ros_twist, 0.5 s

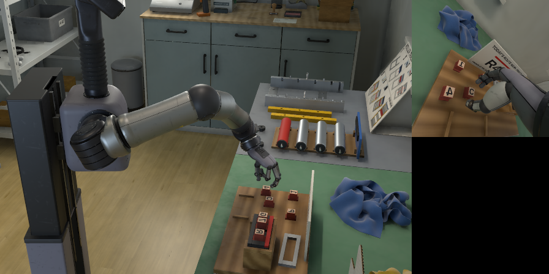R 527 66 95, 0 0 -100, 78 -63 0, 39, tips 13 13 104, 20 65 105, 6 66 105, -8 34 55. Base. Camera 329 -1302 951, 1 89 -46, 100 -1 0

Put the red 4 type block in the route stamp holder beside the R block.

twist: {linear: {x: 0.009, y: 0.059, z: -0.039}, angular: {x: 0.00, y: 0.01, z: 0.70}}
gripper: {position: 0.039}
thumb: {thumb_x: 0.000, thumb_y: 0.000, thumb_z: 0.000}
index: {index_x: 0.000, index_y: 0.000, index_z: 0.000}
middle: {middle_x: 0.000, middle_y: 0.000, middle_z: 0.000}
ring: {ring_x: 0.000, ring_y: 0.000, ring_z: 0.000}
cmd_vel: {linear: {x: 0.000, y: 0.000}, angular: {z: 0.000}}
